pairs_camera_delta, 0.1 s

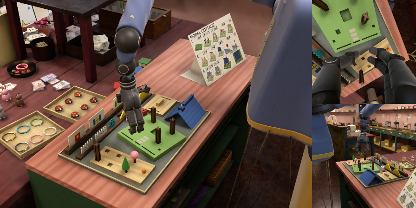R -88 86 1571, 8 86 51, 37 45 -82, 23, tips 0 -23 177, 15 23 178, -15 21 178. Camera 1107, 0 -82 -57

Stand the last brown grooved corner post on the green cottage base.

position x=-48 y=+12 z=-17 rotation rx=+1.4 ry=-4.4 rz=-0.6 grip=-1 thumb thumb_x=+0 thumb_y=+0 thumb_z=+0 index index_x=+0 index_y=+0 index_z=+0 middle middle_x=+0 middle_y=+1 middle_z=+0
